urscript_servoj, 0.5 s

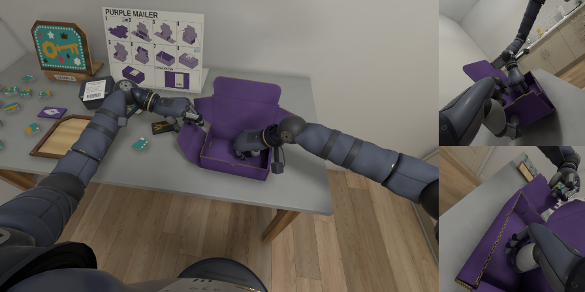R joints 61 29 -84 92 73 -45 -30, 509 0 15, 17 -1 -98, 7 100 0, 0, tips 12 41 121, 23 43 122, 6 51 124, -10 42 60, -21 40 54. L joints 31 33 -18 79 106 -86 -77, 517 173 106, 0 -54 -84, 1 84 -54, 30, tips 16 -16 107, 16 -77 107, 6 -44 74, -10 -40 66, -22 -39 60. Torso joints 700. Base. Camera 120 14 602, 58 11 -81, 19 -98 0
servoj([1.0598, 0.5119, -1.4626, 1.6120, 1.2696, -0.7897, -0.5243]) # right
rq_move(255) # right
set_thumb([0.012, 0.041, 0.121]) # right
set_index([0.023, 0.043, 0.122]) # right
set_middle([0.006, 0.051, 0.124]) # right
set_ring([-0.010, 0.042, 0.060]) # right
set_little([-0.021, 0.040, 0.054]) # right
servoj([0.5324, 0.5742, -0.3091, 1.3759, 1.8531, -1.5095, -1.3381]) # left
rq_move(176) # left
set_thumb([0.016, -0.016, 0.107]) # left
set_index([0.016, -0.077, 0.107]) # left
set_middle([0.006, -0.044, 0.074]) # left
set_ring([-0.010, -0.040, 0.066]) # left
set_little([-0.022, -0.039, 0.060]) # left
set_torso([0.700])
set_base([0.000, 0.000, 0.0000])

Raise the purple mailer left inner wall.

servoj([1.0494, 0.5083, -1.4695, 1.5969, 1.2696, -0.7833, -0.5353]) # right
set_thumb([0.012, 0.040, 0.120]) # right
set_index([0.028, 0.053, 0.126]) # right
set_middle([0.006, 0.050, 0.124]) # right
servoj([0.5831, 0.5250, -0.3998, 1.5134, 1.7254, -1.4313, -1.1503]) # left
rq_move(178) # left
set_thumb([0.016, -0.016, 0.106]) # left
set_index([0.016, -0.078, 0.108]) # left
set_ring([-0.010, -0.040, 0.065]) # left
set_little([-0.021, -0.040, 0.060]) # left
set_base([0.000, 0.000, -0.0002])
